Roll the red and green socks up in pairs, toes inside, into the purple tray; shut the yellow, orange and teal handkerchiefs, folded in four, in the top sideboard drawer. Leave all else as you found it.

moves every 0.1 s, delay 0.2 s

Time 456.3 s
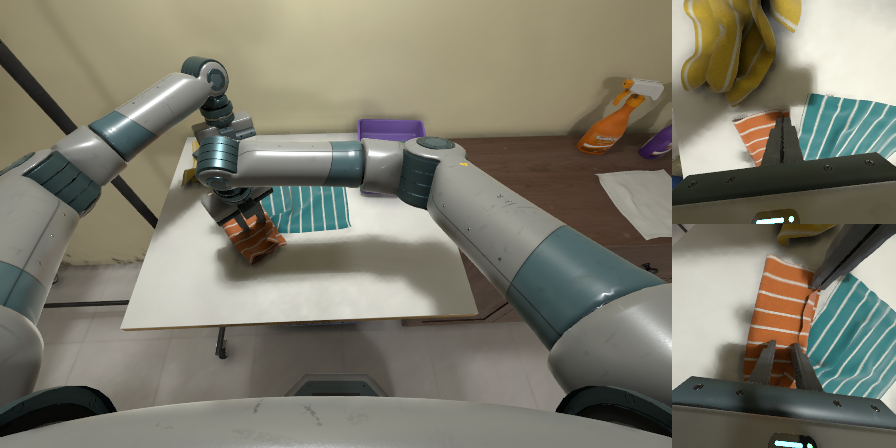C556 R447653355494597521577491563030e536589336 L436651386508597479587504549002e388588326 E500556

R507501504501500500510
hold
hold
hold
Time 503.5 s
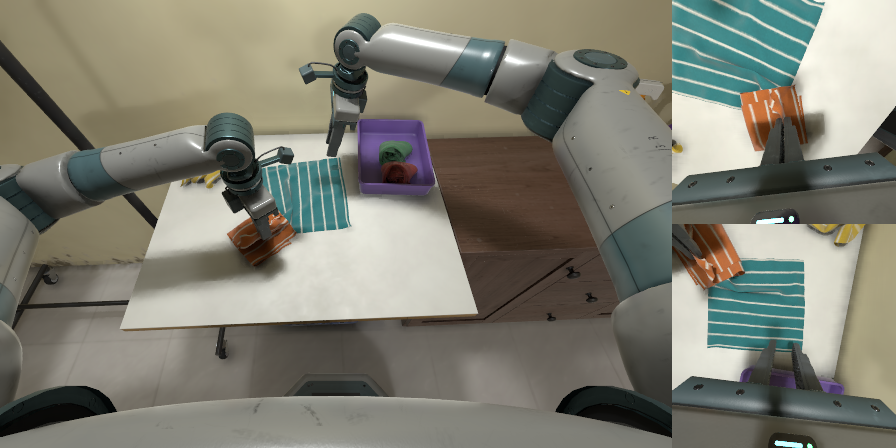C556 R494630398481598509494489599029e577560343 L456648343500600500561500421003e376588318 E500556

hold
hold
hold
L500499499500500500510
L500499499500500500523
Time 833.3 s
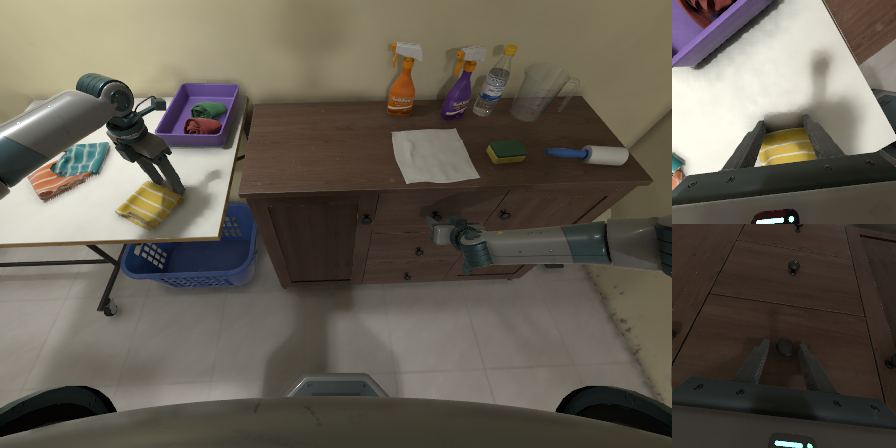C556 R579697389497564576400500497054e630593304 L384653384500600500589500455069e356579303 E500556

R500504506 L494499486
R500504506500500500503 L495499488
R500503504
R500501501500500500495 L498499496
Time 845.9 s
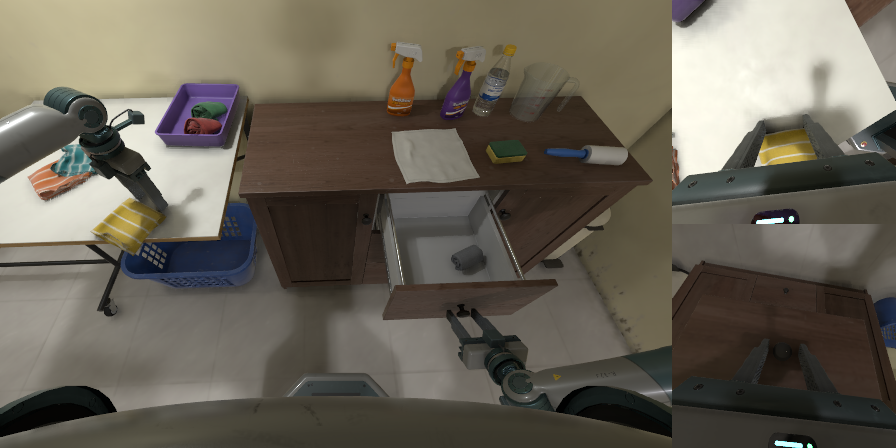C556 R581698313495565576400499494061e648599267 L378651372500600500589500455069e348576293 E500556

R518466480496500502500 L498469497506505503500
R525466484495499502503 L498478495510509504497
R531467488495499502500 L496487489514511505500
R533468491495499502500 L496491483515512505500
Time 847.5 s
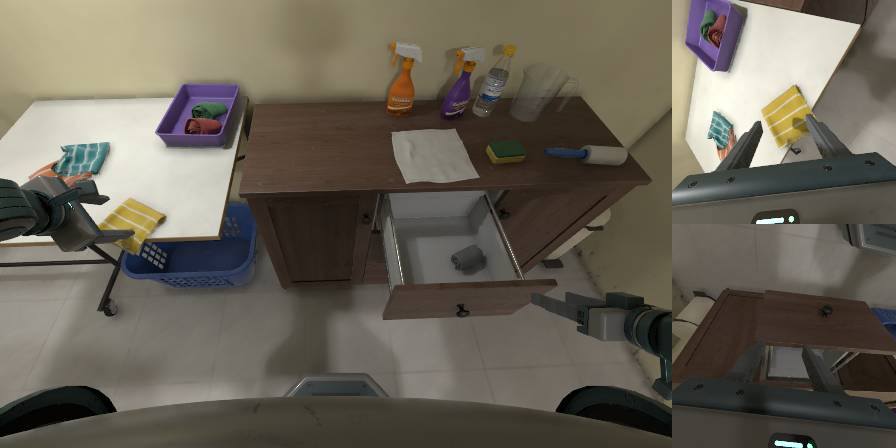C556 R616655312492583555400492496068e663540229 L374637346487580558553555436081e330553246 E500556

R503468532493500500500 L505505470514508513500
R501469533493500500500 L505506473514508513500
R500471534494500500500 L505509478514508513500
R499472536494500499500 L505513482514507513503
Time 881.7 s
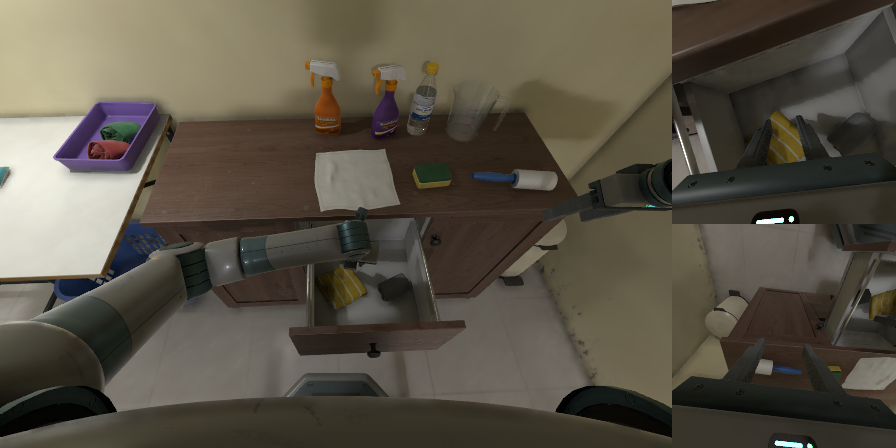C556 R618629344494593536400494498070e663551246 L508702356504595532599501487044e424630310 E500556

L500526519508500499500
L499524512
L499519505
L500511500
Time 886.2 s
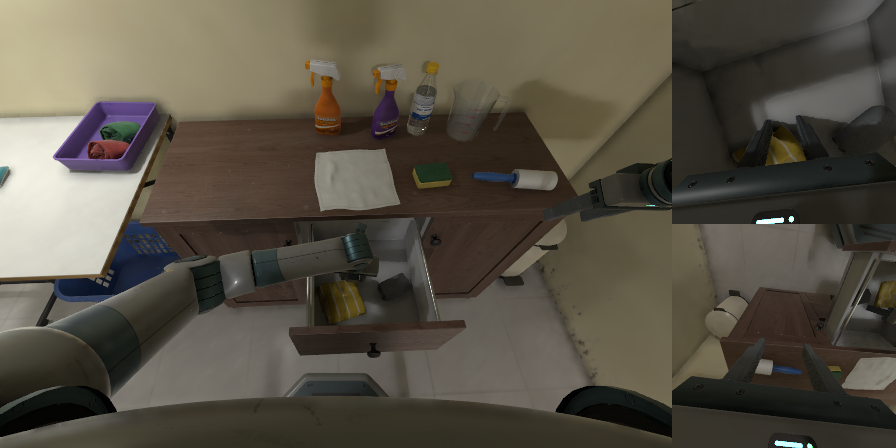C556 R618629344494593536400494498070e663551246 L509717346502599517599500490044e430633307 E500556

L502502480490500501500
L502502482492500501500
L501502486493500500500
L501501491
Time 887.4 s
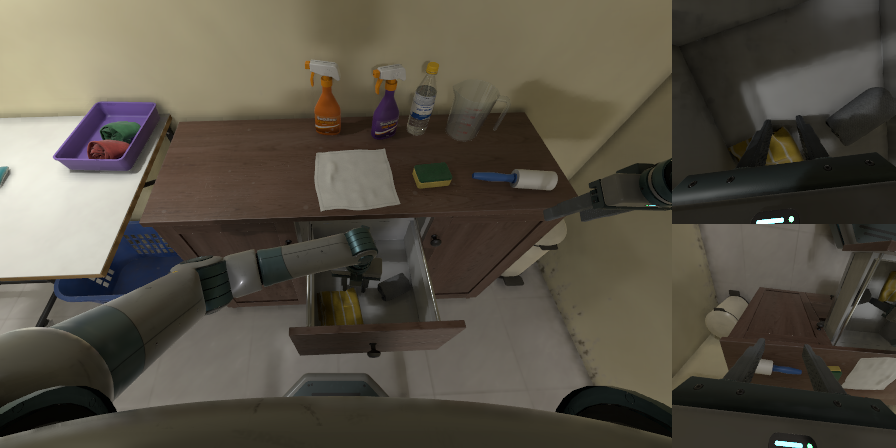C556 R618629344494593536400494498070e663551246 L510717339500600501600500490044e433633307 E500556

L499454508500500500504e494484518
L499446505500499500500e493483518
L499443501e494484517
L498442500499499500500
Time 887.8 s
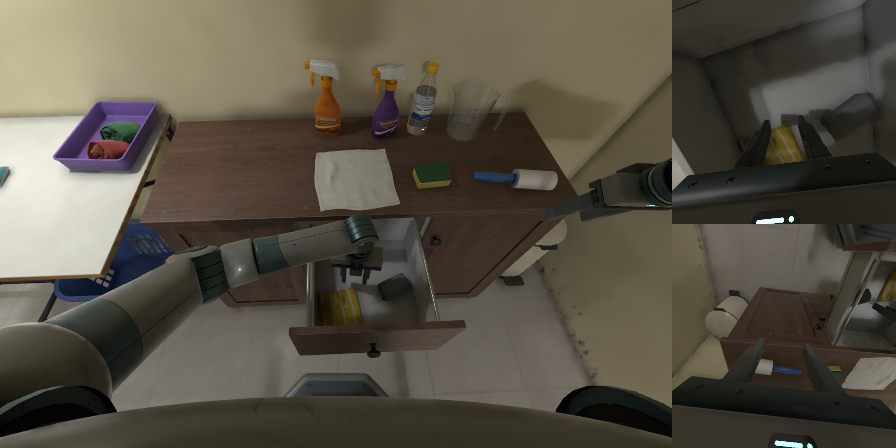C556 R618629344494593536400494498070e663551246 L510704342500600502600500491048e430629312 E500556

L496443500499499500500
L495443499499498500500
L495443500499498501505e498479518
L495443499499497501500e496468527
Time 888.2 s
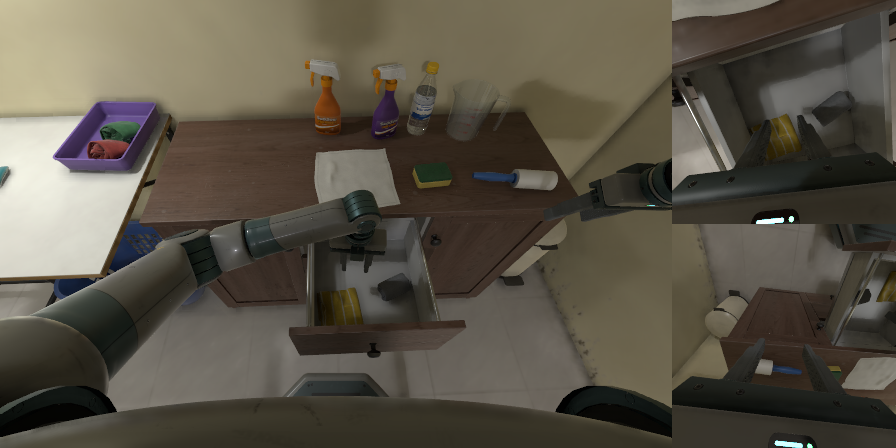C556 R618629344494593536400494498070e663551246 L509684342501600501600499492048e428624317 E500556

L493443500499496501500e491454535
L486446502499492500500e483444538
L479448506499488500507e476440535
L471452509499486500500e470442528
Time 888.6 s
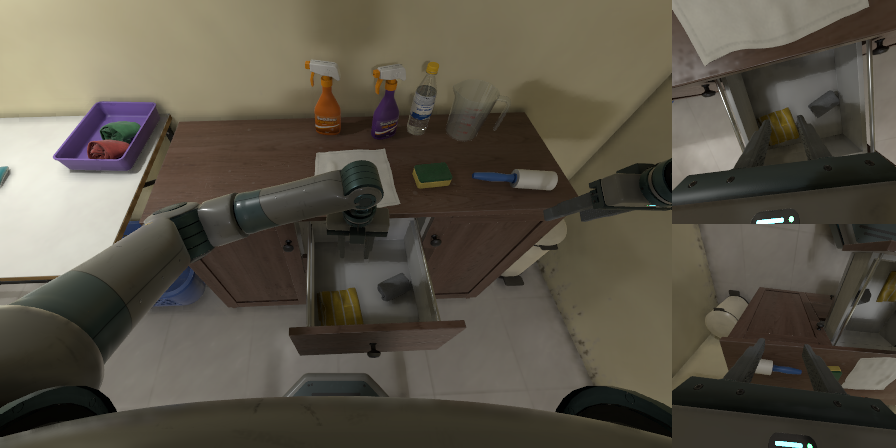C556 R618629344494593536400494498070e663551246 L507664342500600501600500497053e424610327 E500556

L466455512499485500500e467448520
L462460514499485500500e465460511
L459463516499486500504e464467505
L457467517499486500500e462466502
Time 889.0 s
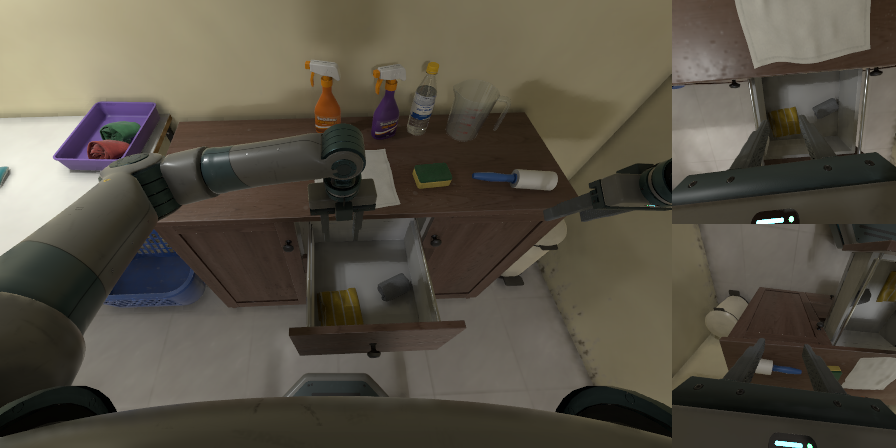C556 R618629344494593536400494498070e663551246 L496649347500600501599500515055e413592335 E500556

L455469518499486500500e461467499
L453473518499485500500e460472495
L451476518499485500500
L450479518500485500500
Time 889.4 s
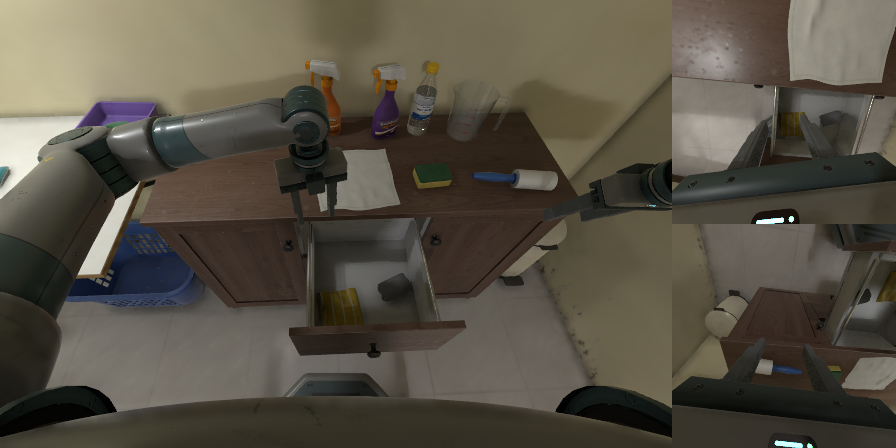C556 R618629344494593536400494498070e663551246 L481638353500600500595500532059e399581335 E500556

L449480519500486500505
L449482519500486500500
L449483519500486500500
L448484519500486501497
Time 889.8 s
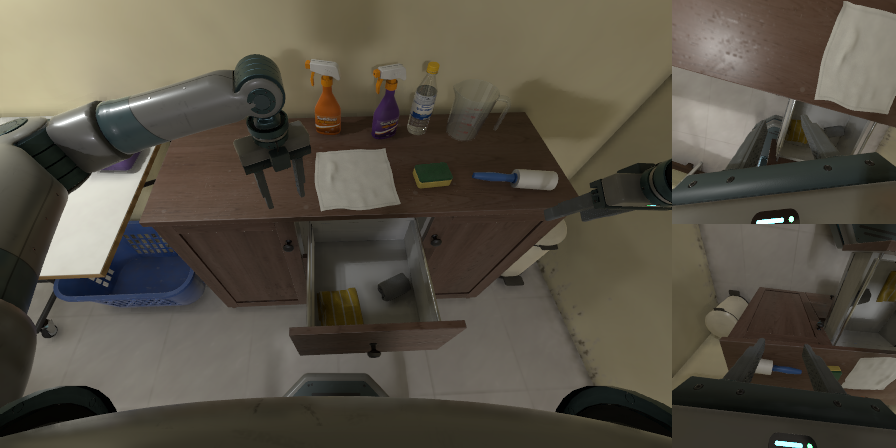C556 R618629344494593536400494498070e663551246 L464631360501600500588500548064e385575330 E500556

L448485519500486501500
L448486519500487501500
L448487519500487500500e472487482
L447488519500487500500
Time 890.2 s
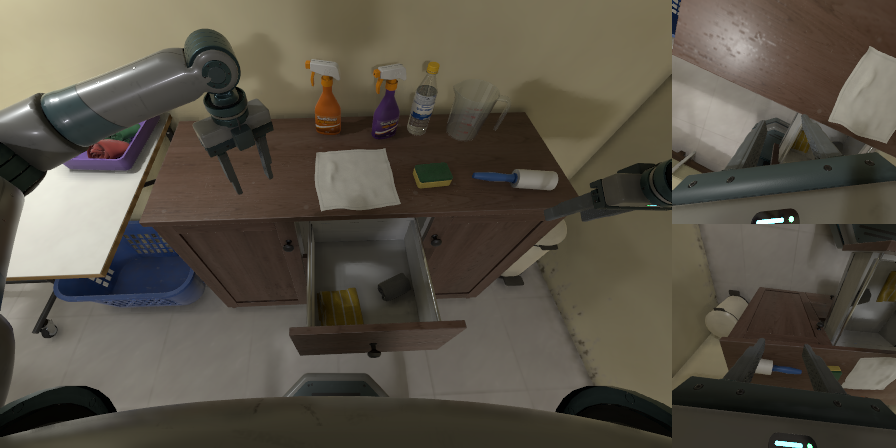C556 R619629344494593536400494498070e664551246 L446626367500600499578500562064e374572324 E500556

L447490519500487500503
L447491519501487501500
L446492519501488501495
L446493519501488501500
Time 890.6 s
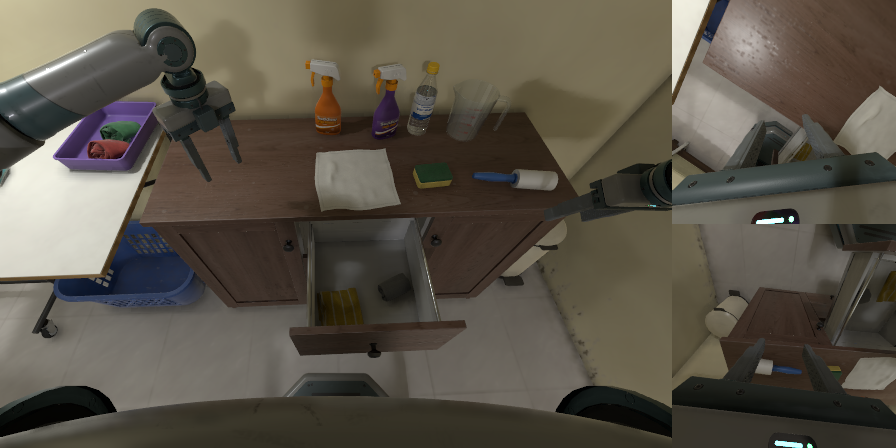C556 R619629344494593536400494498070e664551246 L428622374501600499568500574067e366568318 E500556

L446494519500488500500
L447495519500488500500
L448496519500489500500
L456498516501491501500e493492494
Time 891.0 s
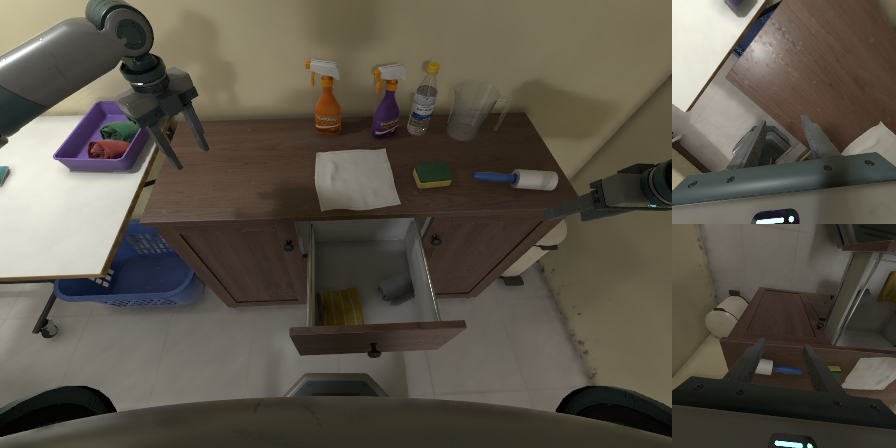C556 R619629344494593536400494498070e664551246 L410620381501600499556500583063e361566313 E500556

L465499512501493501500e496494497
L480499506
hold
L497499500
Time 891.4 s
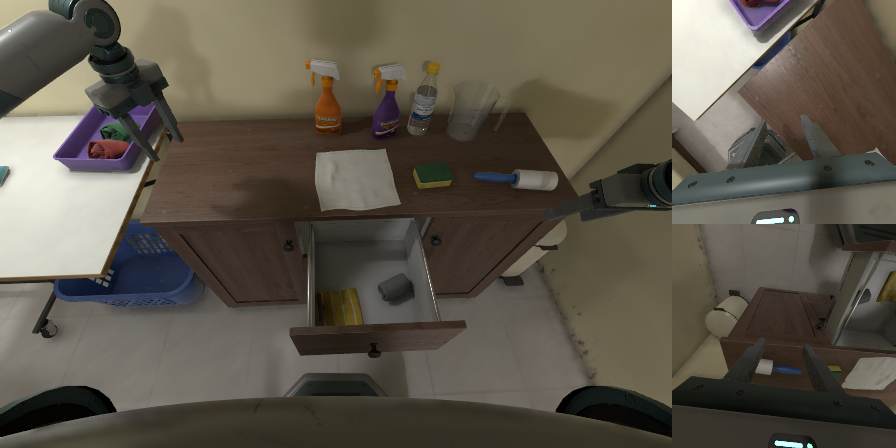C556 R619629344494593536400494498070e664551246 L397620386500600499548500588063e358564311 E500556

L499499499500499500500
hold
hold
hold
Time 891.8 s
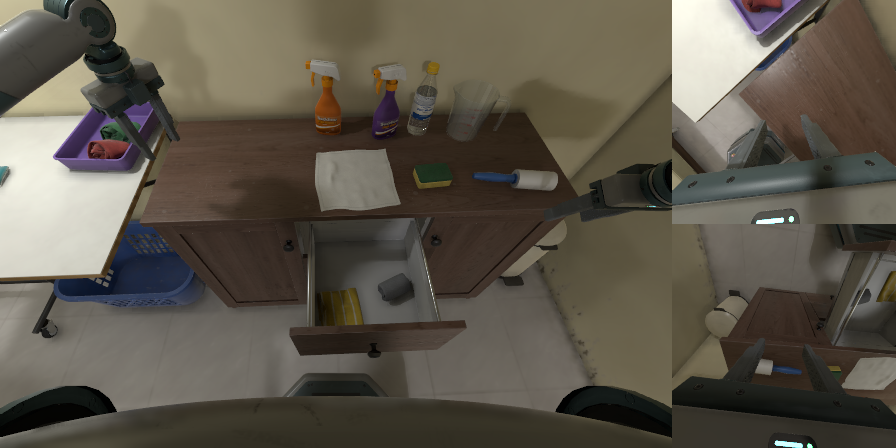C556 R619629344494593536400494498070e664551246 L396620386500600499547500588063e358564311 E500556

hold
hold
L501499499
hold
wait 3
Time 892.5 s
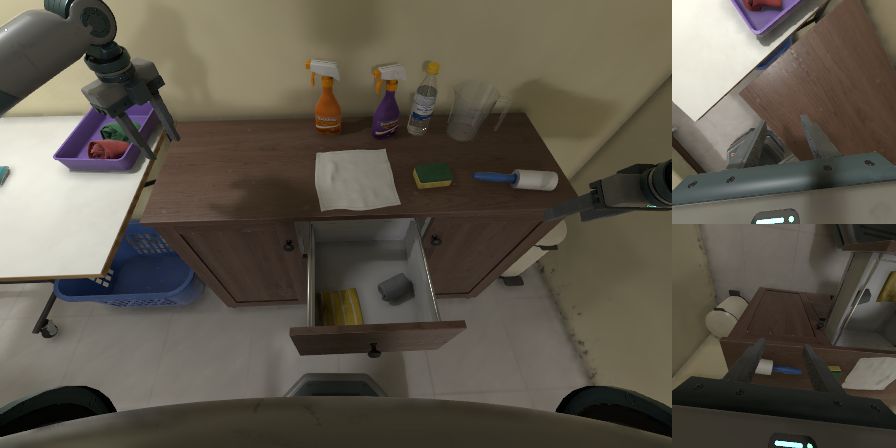C556 R619629344494593536400494498070e664551246 L397620386500600499547500588063e358564311 E500556

B500504500
B500510500
B500517500
L496501499 B500524500
B500531500
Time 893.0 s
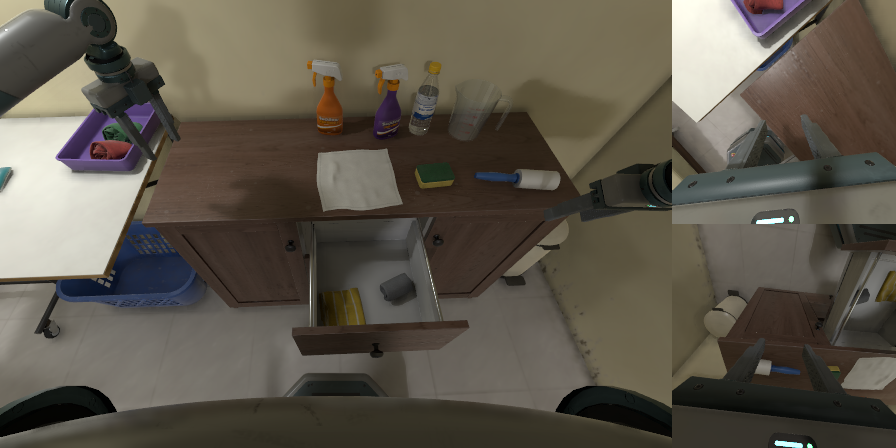C556 R618630344493593536400494498070e664551246 L396620386500600499547501588063e359564311 E500556

B500537500
B500543500
B500548500
B500553500
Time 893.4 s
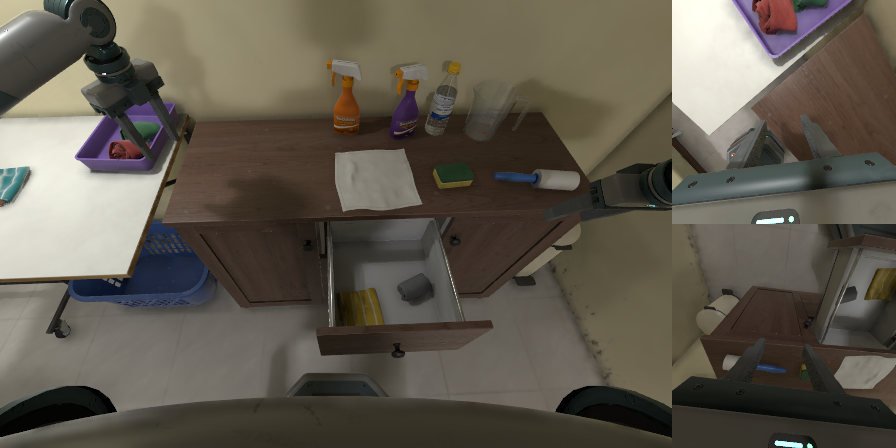C556 R618629344493593536400494498070e663551246 L396620386500600499547500588063e358564311 E500556

B500558500
B500562500
B500565500
B500568500
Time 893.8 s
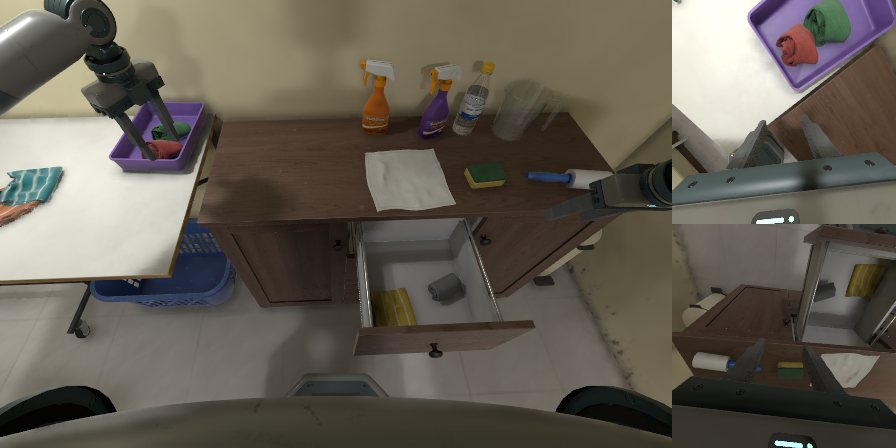C556 R618629344494593536400494498070e663551246 L396620386500600499547500588063e358564311 E500556

B500570500
B500571500
B500571500
B500571500
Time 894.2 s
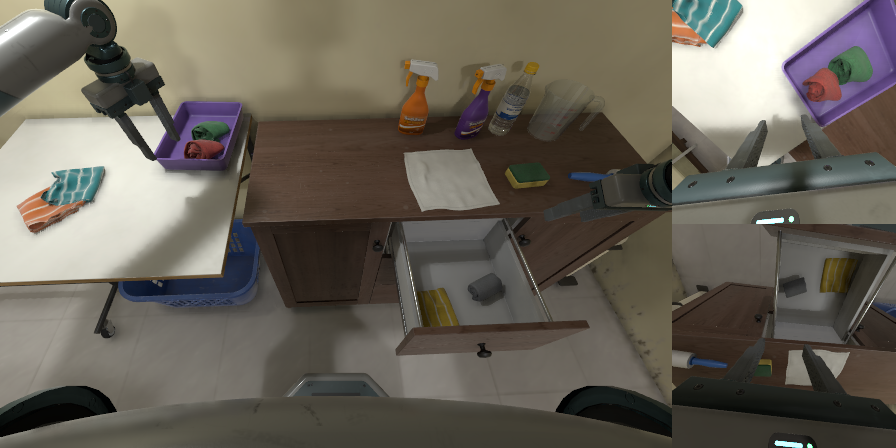C556 R619629344494593536400494498070e664551246 L396620386500600499547500588063e358564311 E500556

B500570500
B500569500
B500567500
B500564500
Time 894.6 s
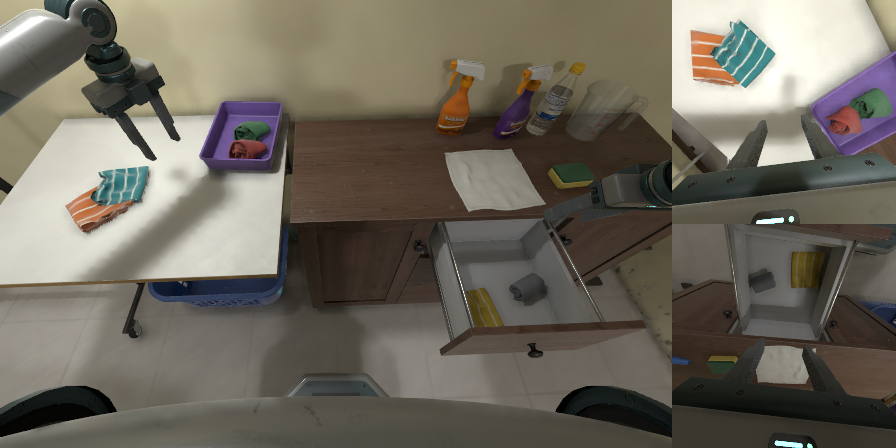C556 R619629344494593536400494499070e664551246 L397620386500600499547500588063e359564311 E500556

B500560500
B500556500
B500551500
B500546500
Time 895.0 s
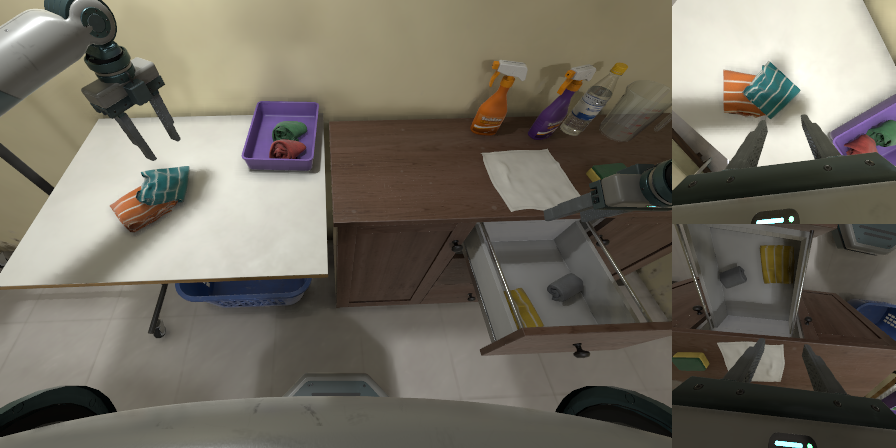C556 R619629344494593536400494499070e667551246 L397620386500600499547500588063e362564311 E500556

B500540500
B500534499
B500528499
B500521500
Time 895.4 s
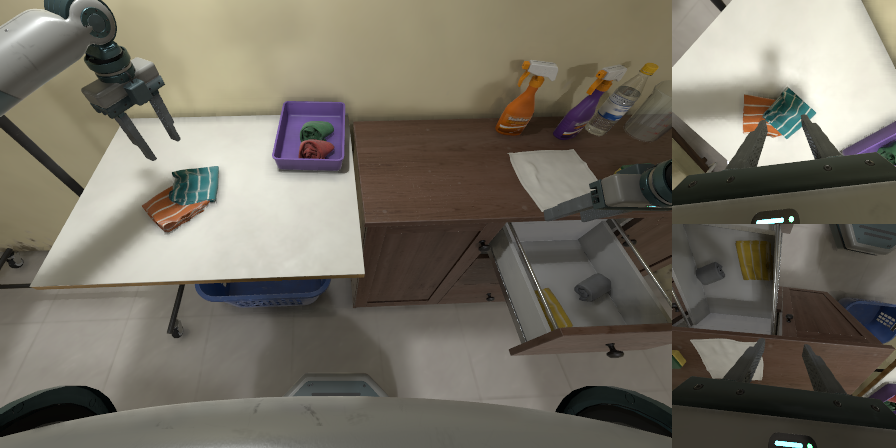C556 R619629344494593536400494499070e665551246 L397620386501600499547500588063e359564311 E500556

B500514501
B500507500
hold
hold
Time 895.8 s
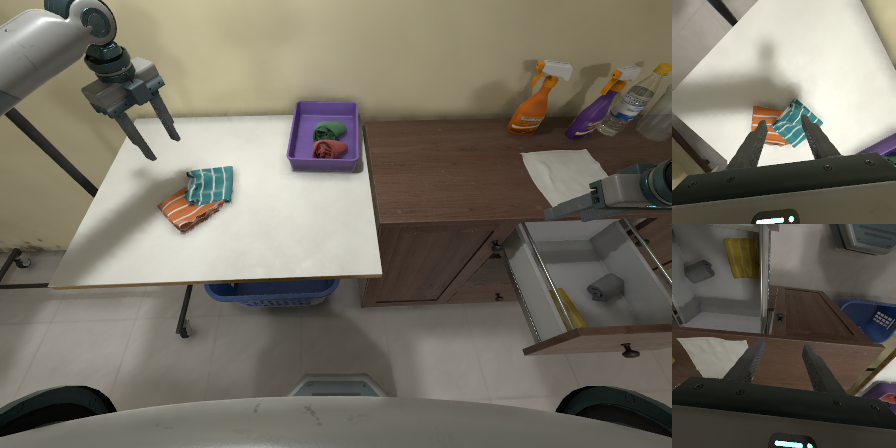C556 R619629344494593536400494499070e665551246 L397620386501600499547500588063e359564311 E500556

hold
hold
hold
L495504500500499500503
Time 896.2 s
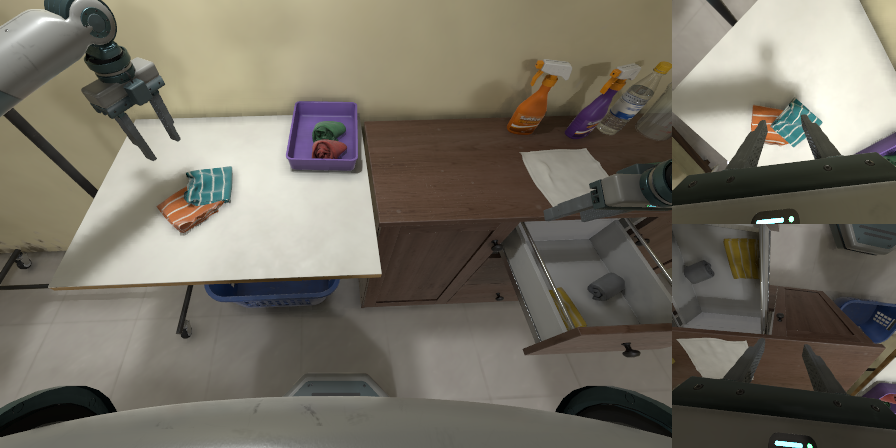C556 R619629344494593536400494498070e663551246 L396620386500600499547500588063e358564311 E500556

L491508500500498500495
L485516501500496500500
L481522502500495500491
L480527502501494500500
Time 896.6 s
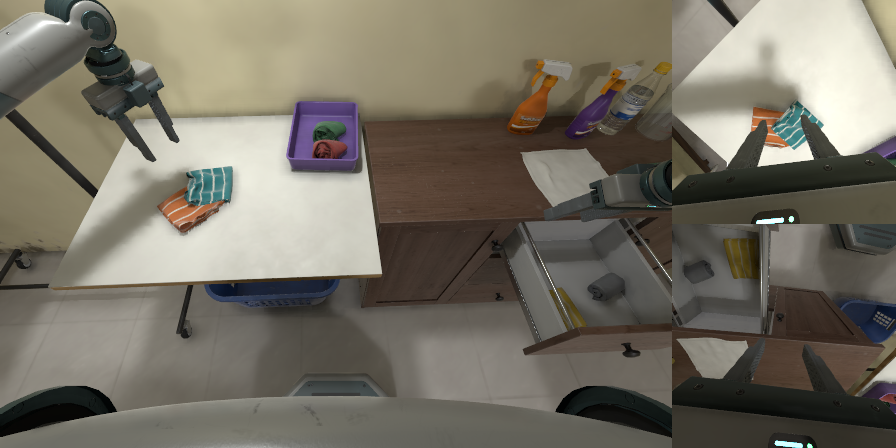C556 R619629344494593536400494499070e664551246 L394623387500600499545500589058e358565310 E500556

L482529502501494500497
L487531501501494500500
L492532501500495500500
L496533500
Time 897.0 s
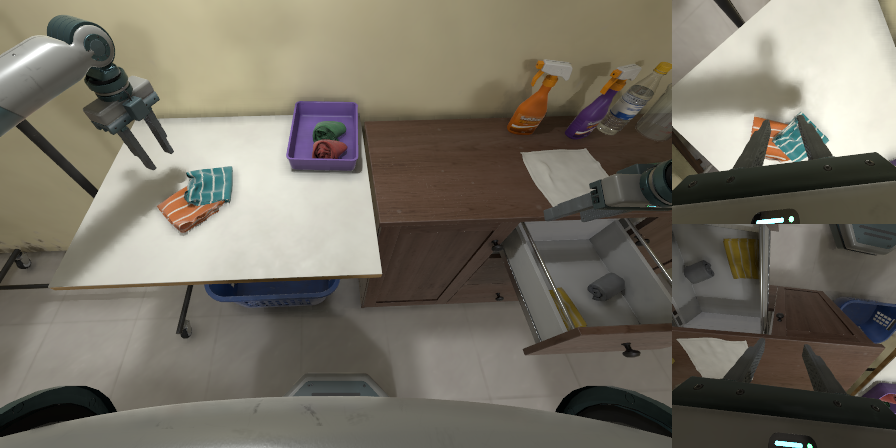C556 R619629344494593536400494498070e664551246 L388633388500600500539500592050e357569308 E500556

L498533499
L500534498
L500533498
L500528499e504510500
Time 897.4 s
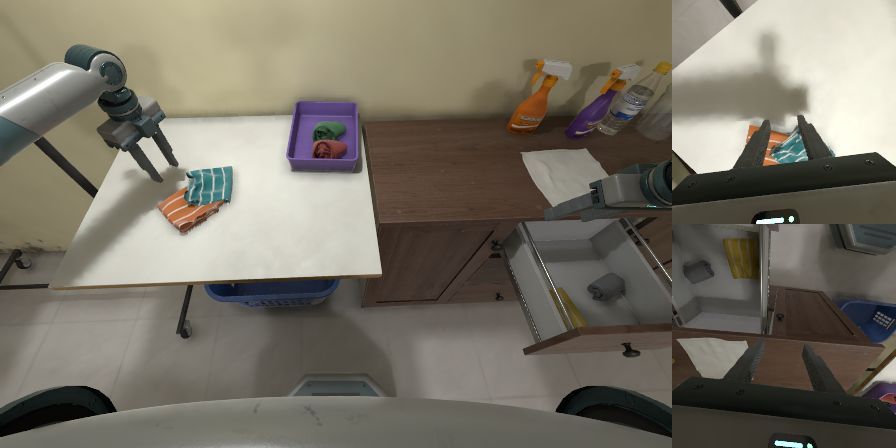C556 R619629344494593536400494498070e664551246 L387645388500600499537501593050e358574308 E500556

L501521499
L501512499501500500500
hold
L500501499
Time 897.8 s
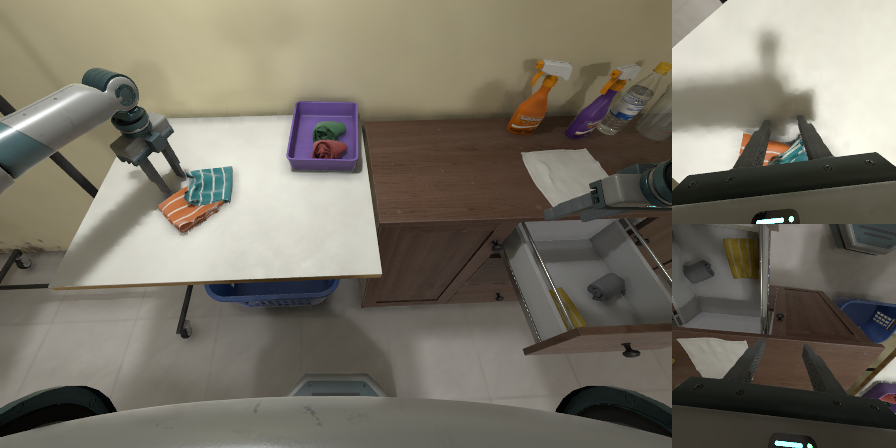C556 R619629344494593536400494498070e664551246 L387653388500600499537500593050e359578308 E500556

hold
hold
L502499498
L505499498
L508499497
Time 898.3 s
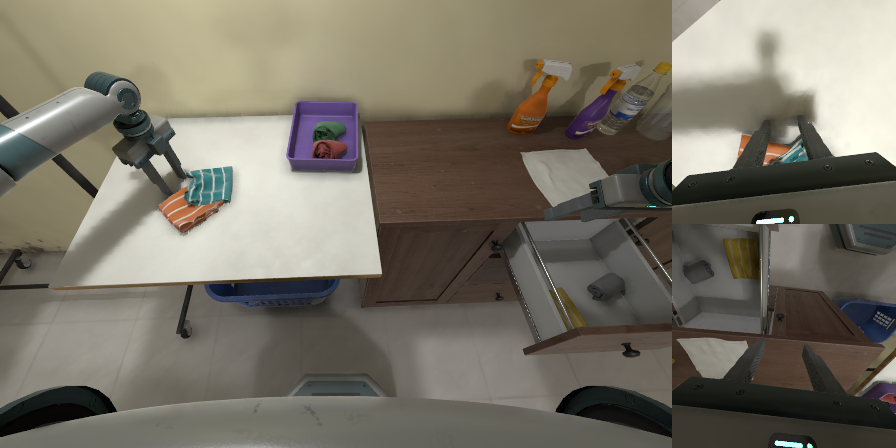C556 R619629344494593536400494498070e664551246 L388654388500600500537500593050e359578308 E500556

L511499496500501500500
L513499497500504500500
L514499498500507500500
L514499499500509500500
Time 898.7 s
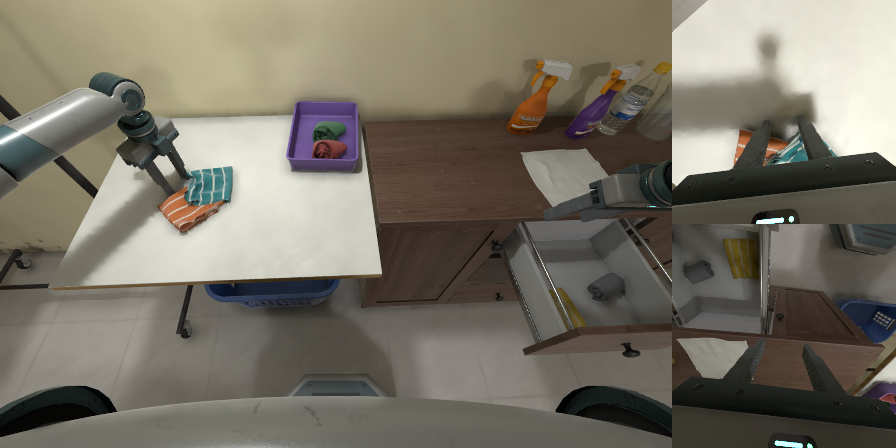C556 R619629344494593536400494498070e664551246 L392654387500600500539500592050e359578308 E500556

L514499499500509500500
L514499499500509500500
L515499498500510500500
L515499498500510500500
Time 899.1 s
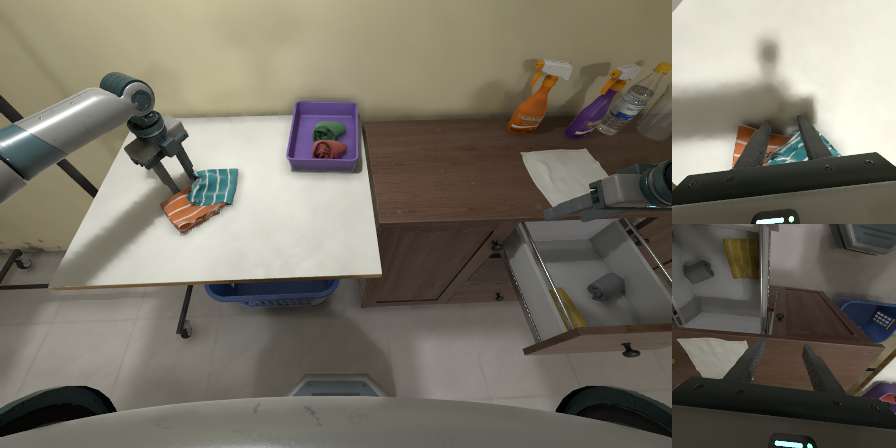C556 R619629344494593536400494498070e664551246 L396654387500600500548500588050e361579309 E500556

L515499497500510500500
L514499497500509500500
L514499497500509500500
L512499497500508500500
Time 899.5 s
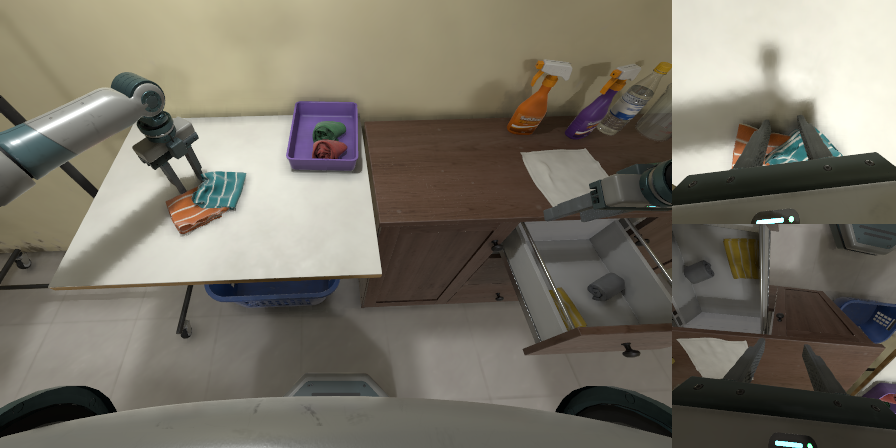C556 R619629344494593536400494498070e664551246 L401654386500600500558500582050e362579311 E500556

L509499497500506500500
L505499498500504500500
hold
hold
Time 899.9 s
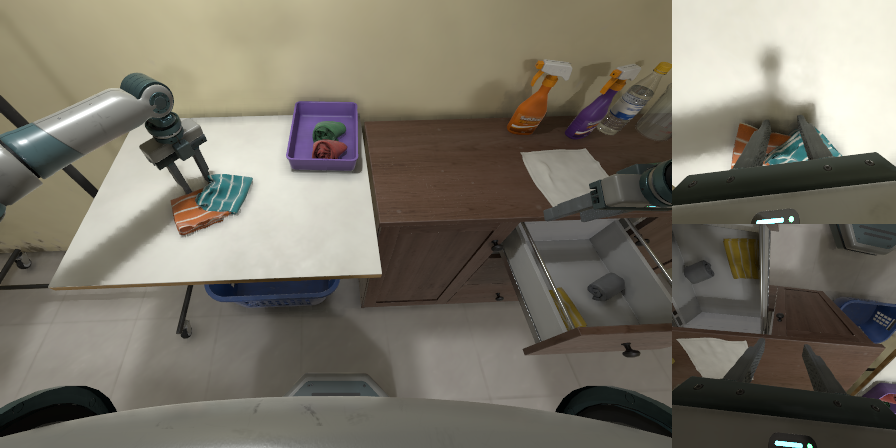C556 R619629344494593536400494498070e664551246 L405654386499600500564500577050e363580312 E500556

hold
L502500497500502499500
L505500496500504499500
L509500495500507499500
L513499494501509499500
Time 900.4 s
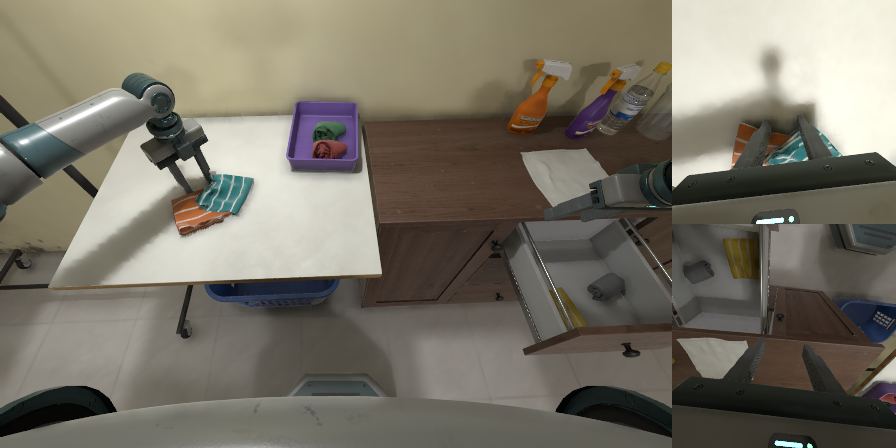C556 R619629344494593536400494498070e664551246 L406654385500600500566500575050e363580312 E500556

L515499493501510500500e503498504
L516499493500511500500
L516499492500511500500
L516499492500511500500
